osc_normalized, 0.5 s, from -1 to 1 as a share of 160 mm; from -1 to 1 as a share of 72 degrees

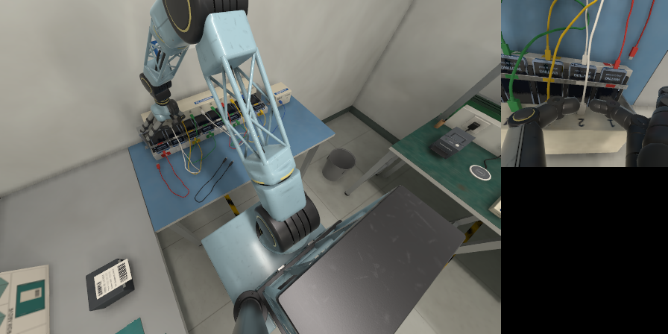R 779 117 960, 20 9 -97, -5 100 9, 14, tips 0 -20 158, 30 124 157, 0 18 160, -30 124 158. Base. Camera -2 164 1631, 44 -31 -85, -57 -82 0

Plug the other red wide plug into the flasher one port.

[-0.597, 0.294, -0.100, 0.000, 0.060, -0.091, 0.79, 0.000, 0.000, 0.000, 0.000, 0.000, 0.000, 0.000, 0.000, 0.000, 0.000, 0.000, 0.000, 0.000, 0.000, 0.000]
